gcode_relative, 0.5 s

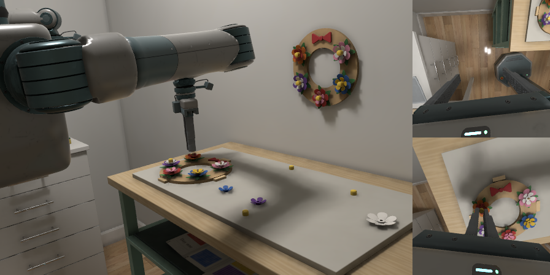R 604 95 73, 0 0 -100, -46 -89 0, 13. L 353 475 274, 0 0 -100, 0 -100 0, 128. Base. Camera -174 -881 401, 64 73 -23, 74 -67 -9

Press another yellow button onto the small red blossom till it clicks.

T1 G91 G1 X-0.5 Y0.7 Z-8.0 A0.0 B0.0 C0.0 S0.0
